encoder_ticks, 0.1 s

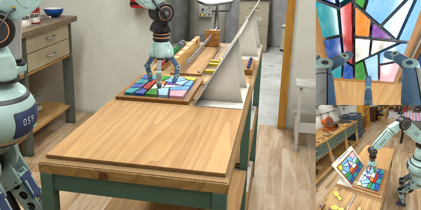R joints -35 39 90 -5 45 63, 439 327 65, 0 2 -100, 91 -41 -1, 84, tips 0 -50 146, 43 25 147, -43 25 147. Torso joints 289. Base. Camera 855 -1368 519, -23 93 -30, 97 25 0
1646,2489,3076,1995,2555,2761,84,0,-50,146,43,25,147,-43,25,147,289,0,0,2048

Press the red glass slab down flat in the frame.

1645,2483,3074,1996,2564,2761,84,0,-49,146,43,25,146,-43,24,146,289,0,0,2048
